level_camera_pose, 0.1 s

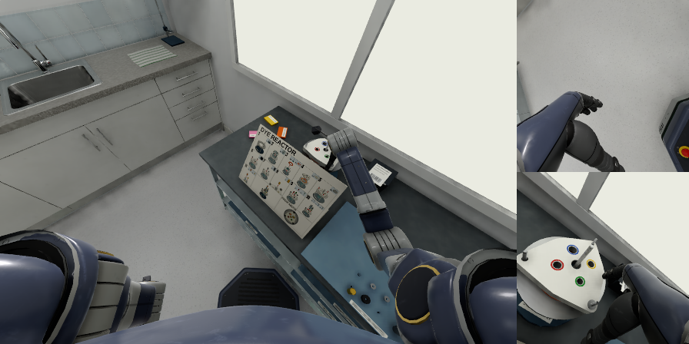R 318 581 453, 0 100 0, 74 0 67, 96, tips 15 -12 123, 23 105 124, 6 106 126, -10 40 66, -22 39 60. L -467 976 -58, 43 81 -40, 71 -57 -41, 96, tips 15 12 123, 21 -106 124, 4 -106 125, -13 -107 122, -28 -104 102. Base. Camera 1570, 0 82 57, 100 0 0
R580645363500600500574500567096t500500500i500500500m500500500r500500500l500500500 L383744236543581460571443459096t500500500i500500500m500500500r500500500l500500500 B500500500

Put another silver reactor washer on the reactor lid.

R579641363500600500574500568086t500510501i500487501m500490500
